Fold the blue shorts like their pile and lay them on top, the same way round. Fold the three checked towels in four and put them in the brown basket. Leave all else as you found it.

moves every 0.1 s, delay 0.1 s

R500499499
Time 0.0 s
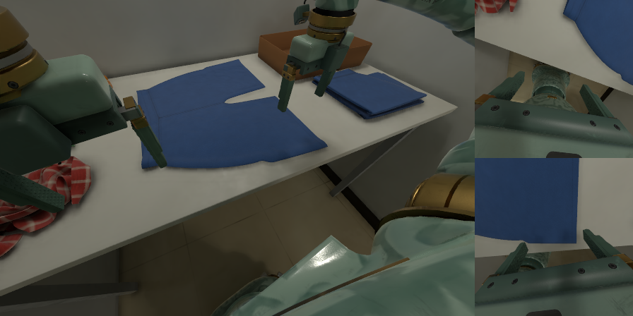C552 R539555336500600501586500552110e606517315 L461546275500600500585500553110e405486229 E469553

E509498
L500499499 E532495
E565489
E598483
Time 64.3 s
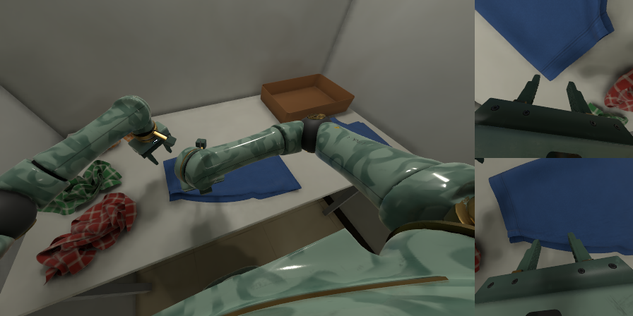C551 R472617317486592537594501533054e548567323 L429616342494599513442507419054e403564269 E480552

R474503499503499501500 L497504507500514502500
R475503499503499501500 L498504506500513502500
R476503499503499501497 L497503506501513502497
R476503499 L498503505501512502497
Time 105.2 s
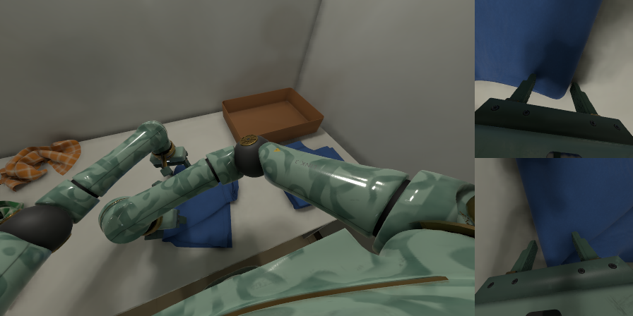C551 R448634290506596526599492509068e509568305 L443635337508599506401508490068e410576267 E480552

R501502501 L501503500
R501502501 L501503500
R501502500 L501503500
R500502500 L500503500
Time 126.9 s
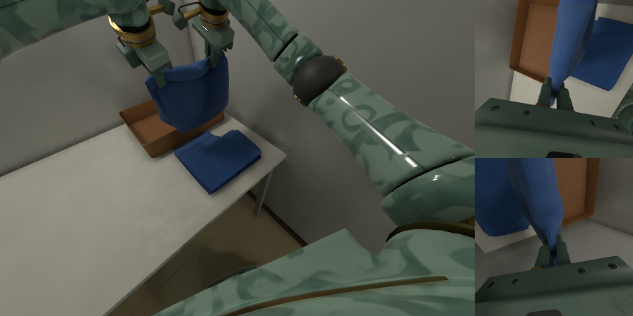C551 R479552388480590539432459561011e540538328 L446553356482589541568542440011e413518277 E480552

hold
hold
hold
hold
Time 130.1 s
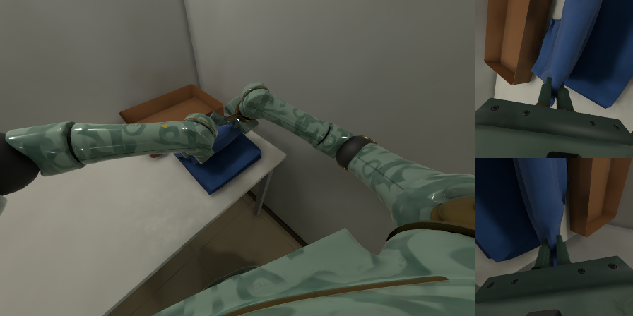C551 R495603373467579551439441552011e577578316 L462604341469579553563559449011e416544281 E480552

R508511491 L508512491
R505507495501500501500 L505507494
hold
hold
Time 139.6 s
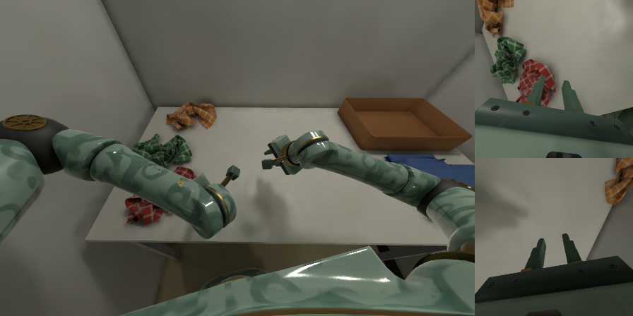C551 R535612339478580555449442563034e614580281 L480612308480580557552558438034e425546296 E491552

E558500
hold
hold
hold
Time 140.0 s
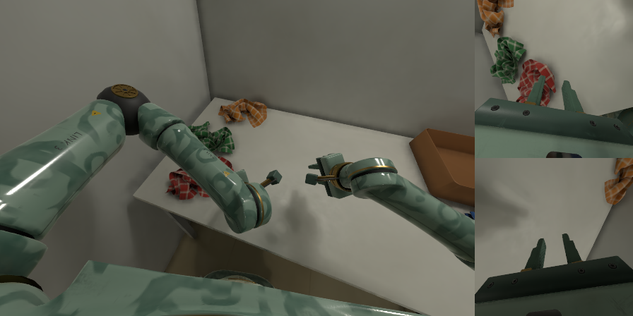C551 R566612324495580559470442576034e623580245 L503612311497580560532558425034e448546315 E508552

hold
hold
hold
L498501500499496498500
L495503500497493495500
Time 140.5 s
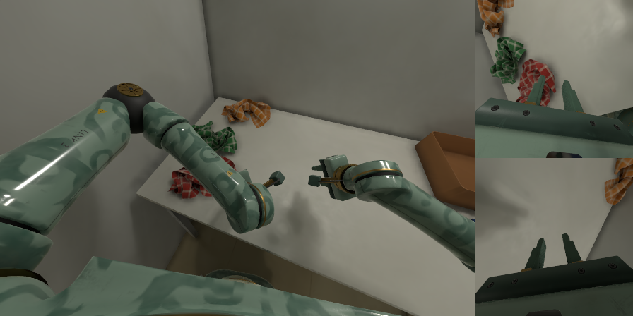C551 R567612323496580560471442576034e623580244 L504612311498580560531558425034e449546316 E509552

L493504500497491494500
L493505500497490494500
L493505500496489493500
L493505500495489492500
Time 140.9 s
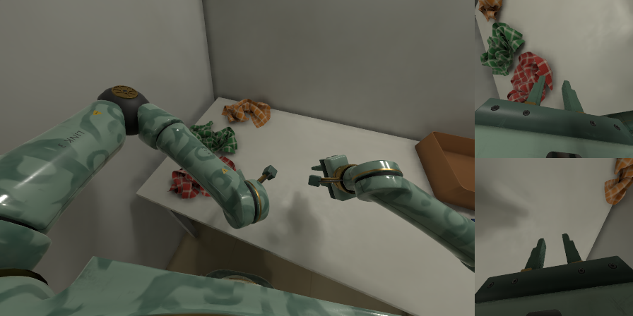C551 R567612323496580560471442576034e623580244 L502614311497583556546551428034e445547316 E509552

L492506500495488492500
L491507501495486492500
L491507501495485491500
L491507500495485490500
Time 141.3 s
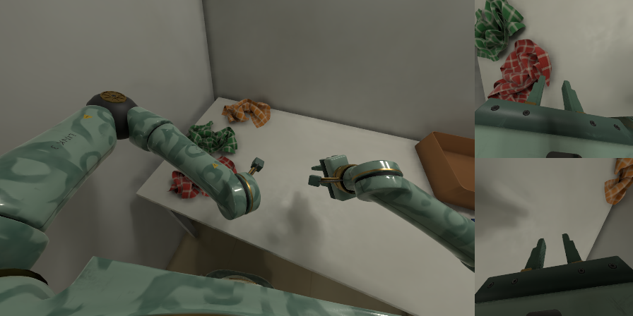C551 R567612323496580560471442576034e623580244 L498617311497587550565539435034e439550316 E509552

L490507500495485490500
L490507501495485490500
L491507500495485490500
L491506500495486491500
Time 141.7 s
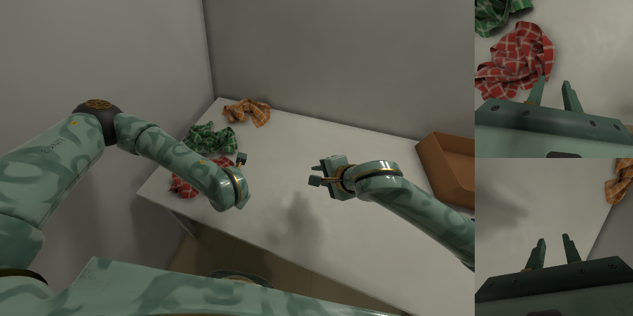C551 R567612323496580560471442576034e623580244 L494620311500590543583524450034e430554314 E509552

L492506500495487492500
L493505501495488492500
L494505500496489493500
L494505500497490493500
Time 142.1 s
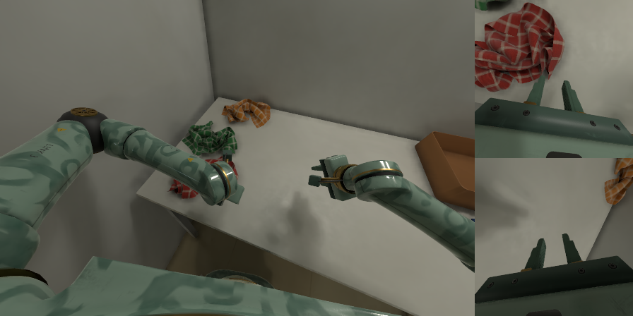C551 R567612323496580560471442576034e623580244 L491623312504593537593510466034e422557312 E509552

L494504500497491494500
L495503500497492495500
L497502500498495497500
hold
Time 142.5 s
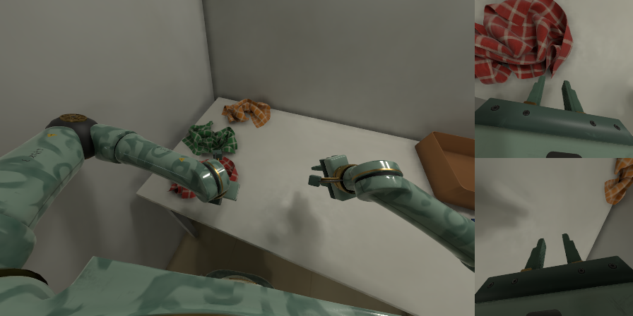C551 R567612323496580560471442576034e623580244 L489625312507594534597500477034e416559309 E509552

hold
hold
L500507500
L500514501
L501516502
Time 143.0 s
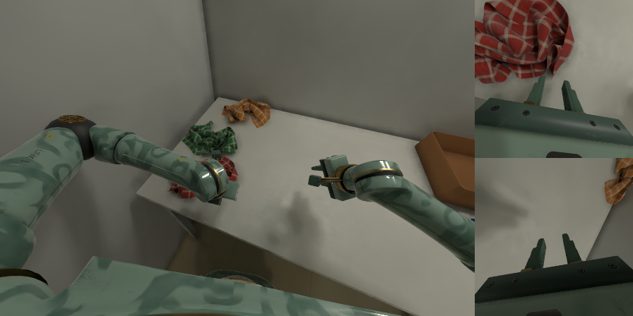C551 R567612323496580560471442576034e623580244 L489626312507594533598500478034e416560309 E509552

L501515503
L501512503
L501511505
L502509509
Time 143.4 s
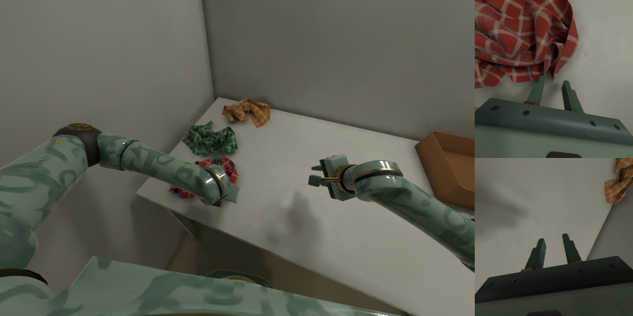C551 R567612323496580560471442576034e623580244 L489633313507594533598500478034e416564308 E509552

L503507512
L503504508
L501501502
hold
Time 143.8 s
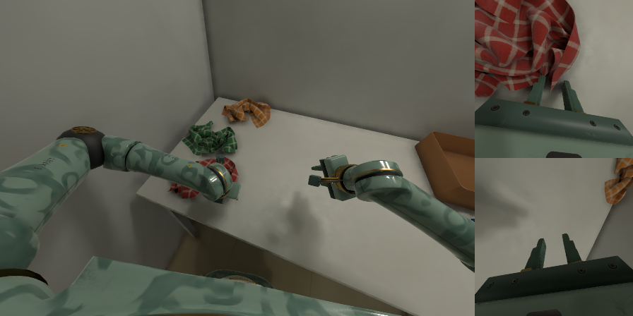C551 R567612323496580560471442576034e623580244 L490636317507594533598500478034e417565307 E509552

hold
hold
L500500500500501500466
hold
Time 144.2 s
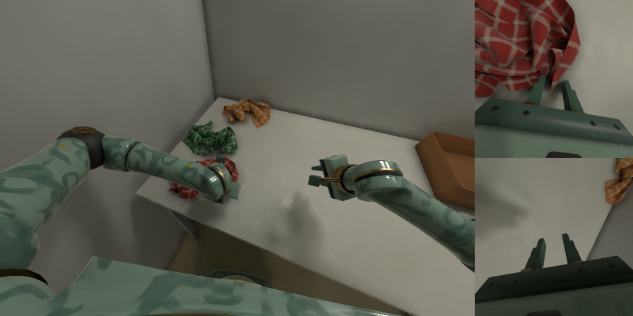C551 R567612323496580560471442576034e623580244 L490636317507594533597500478029e417565307 E509552

hold
hold
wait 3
R507496495499501503500 L503488499500502500500
R515493490498503506500 L506477499500505500500
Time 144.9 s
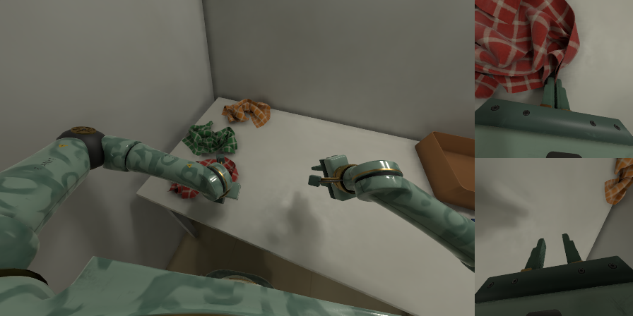C551 R567612323496580559471442576034e623580244 L490636317508594533597500477002e417565307 E509552

R519492487497504508500 L508472499500506500500
R518492487497504508500 L508472499500506500500
R518491488497504508500 L509470499500507500500
R518491488497504509500 L509470500500507500500
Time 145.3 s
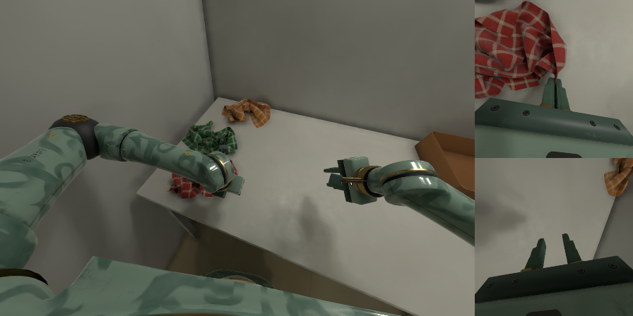C551 R575608318490582557482443580034e630572237 L493624317511594533595500469002e417559310 E509552

R518490487497504509500 L511469500500507500500
R518490487497504509500 L511468500500507500500
R518489488496505510500 L512465501500508500500
R517489489496505511500 L513464501500509500500
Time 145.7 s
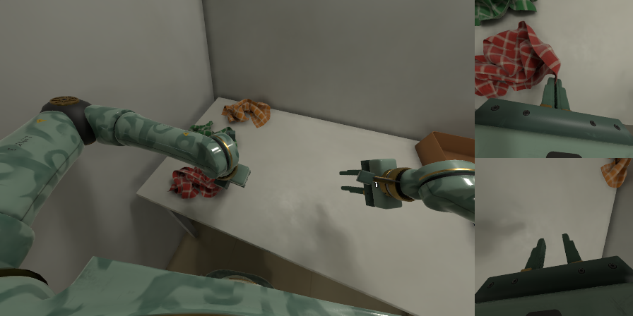C551 R583604313482582554495445583034e636559227 L498610317514594531591500459002e419551312 E509552

R515488489495505511500 L514463501500509500500
R514488489495505511503 L515462501501510500500
R513487490494504511500 L517460502503511500500
R513486491493504511503 L520459503504511500500
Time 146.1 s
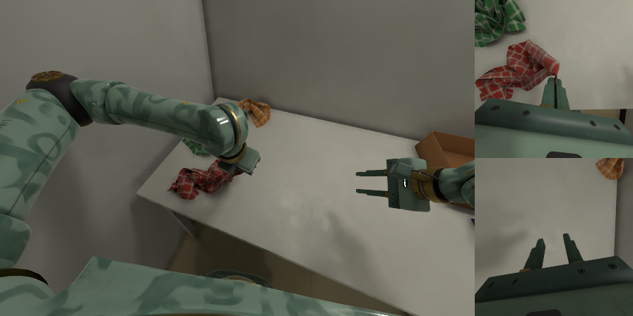C551 R589599308473582549510451587037e639543220 L504594318519594530584500446002e423540314 E509552

R513486491493504512500 L522458504505512501500
R513486491493505512500 L524458504506513501500
R512485492492505512500 L526457505506513500500
R511484492491505513505 L527456506505513500500
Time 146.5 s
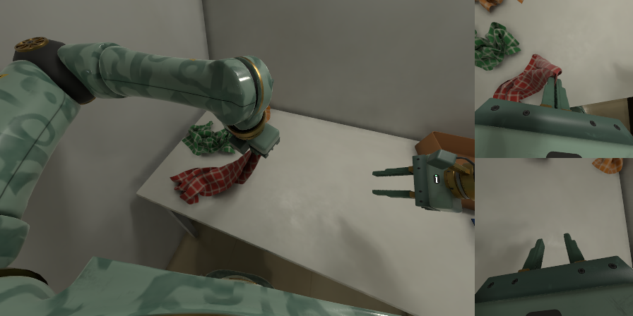C551 R595593305462582543523464590040e639531215 L514576320523591533573506432002e429529315 E509552

R510484492492504513500 L527457507505514500500e519484499
R509485492492504513500 L527456507506514500500e520485498
R507485493492505513500 L526456507506513500500e520484497
R505485494492505513505 L525455507506513500500e519483496
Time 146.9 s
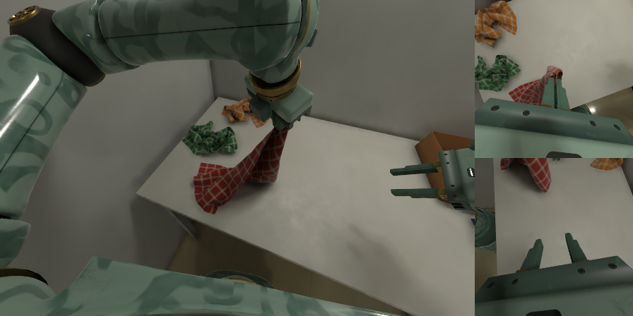C551 R599587302449578536535480592045e638526213 L526558323529589535558512420002e438521315 E509552

R503485494492504513500 L523456507506513500500e519485496
R502485495493504512500e500501500 L520456507506513500500e517486495
R500487496496504511500e499495497 L517457507507512500500e515487494
R499488497500505509500e497492493 L515457507508511499500
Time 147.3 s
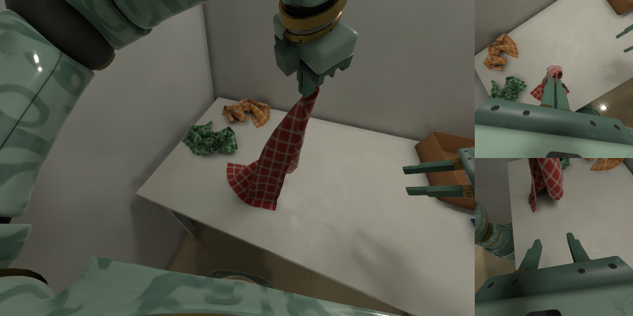C551 R601580300438571532543497590050e638525212 L535539326535587536542519411002e446514313 E509552

R500488497503505508500e498502488 L514457506508511499500
R499488497504504507500e499513485 L513459506509510500500
R499489498504503507500e500518486 L513461505509510499500
R499491498504503506500e500521488 L511463506508509499500
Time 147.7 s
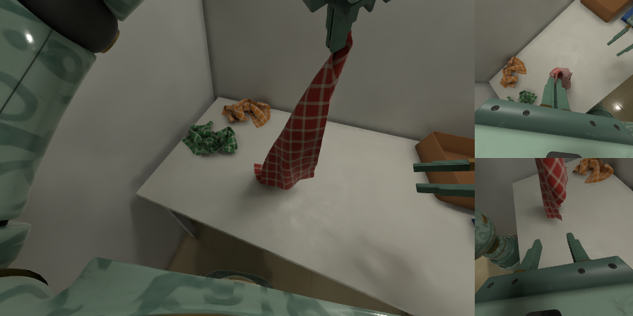C551 R600575298432562539549499587050e637525207 L541521329541582540527530409002e453508310 E509552

R499490499504503506500e499518487 L509463506508509499500
R498490498504503506500e498516488 L509466505508508500500
R499492498503503505500e498516489 L509467505507508499500
R499492499503503505500e498516490 L508468504506508499500
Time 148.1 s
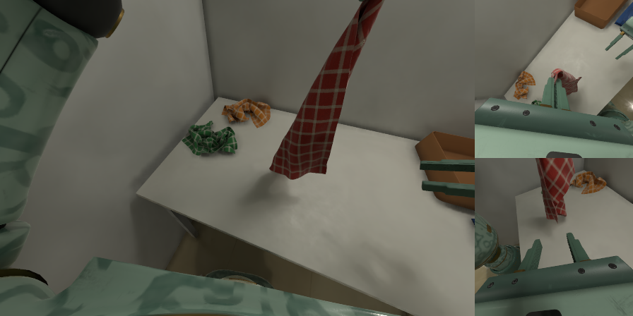C551 R600571297429553545553499585050e637532202 L545506332546578542516540410002e458503307 E509552

R499492499503503505500e498516491 L507469504506507499500
R498492498503503505500e497513490 L506471504507506500500
R499493498503503505500e497512491 L505470504507507500500
R500494498503502504500 L505473503506506499500
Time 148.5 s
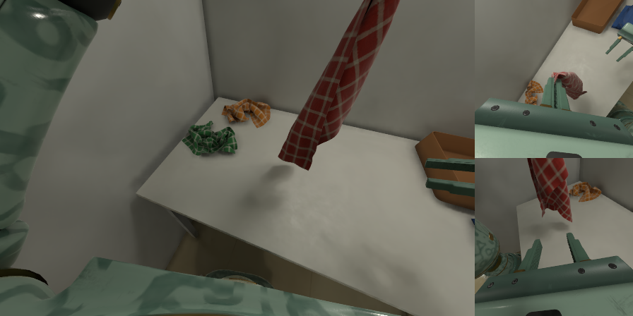C551 R600569297427546551557500582050e636539198 L548493334551574544506548412002e464498302 E509552

R499495499502501503500e499507496 L503483502503504499500
R499498500e500504498
Re501502500
hold
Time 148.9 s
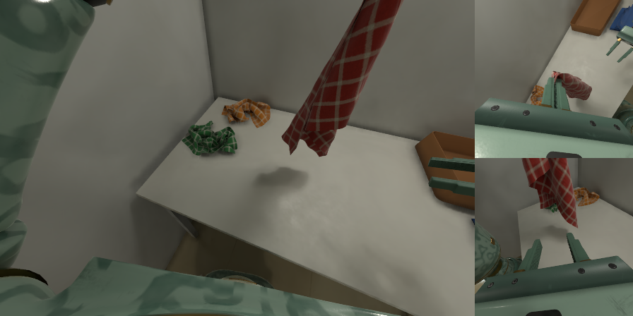C551 R600567297426542553558500581050e635542196 L549487335554572544502551414002e467495299 E509552

hold
hold
hold
L499499499501500500500
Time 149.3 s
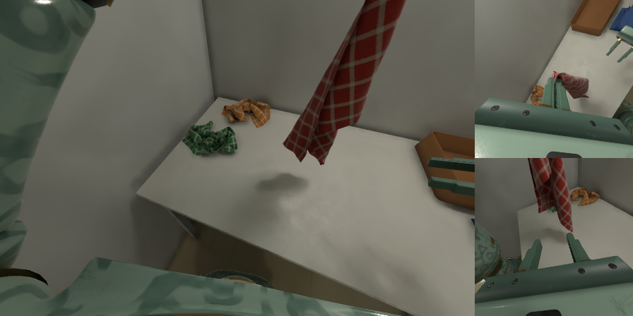C551 R600567297426542553558500581050e635542196 L549487335554572544502551414002e467496300 E509552

hold
hold
hold
hold
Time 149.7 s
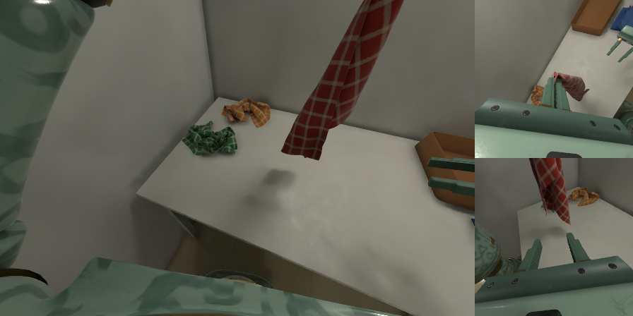C551 R600567297426542553558500581050e635542196 L549487335553572545502552414002e467496300 E509552

hold
hold
hold
hold
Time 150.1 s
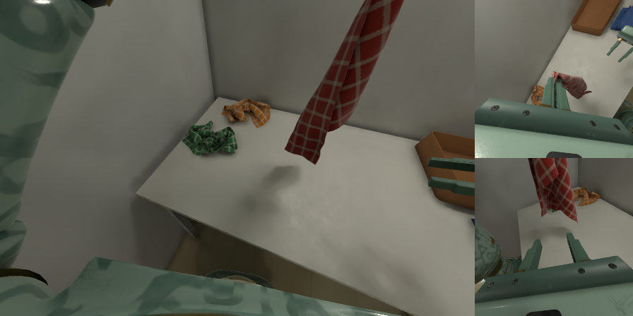C551 R600567297426542553558500581050e635542196 L549487335553572544502551414002e467496300 E509552

hold
hold
hold
hold
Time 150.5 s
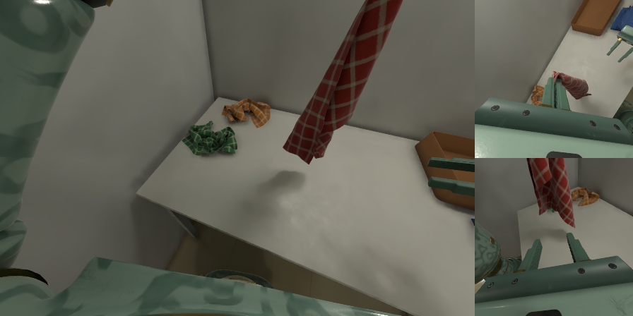C551 R600567297426542553558500581050e635542196 L549487335553572544502551414002e467496300 E509552

hold
hold
hold
hold
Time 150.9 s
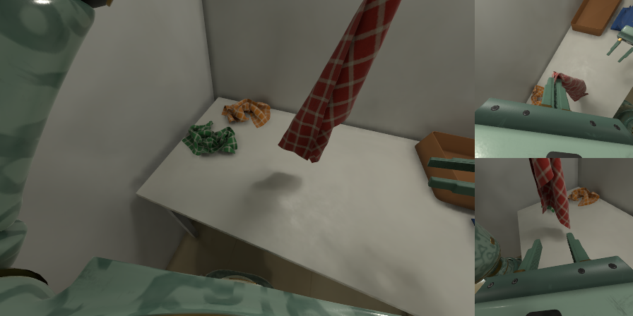C551 R600567297426542553558500581050e635542196 L549487335553572544502551414002e467496300 E509552

hold
hold
hold
hold
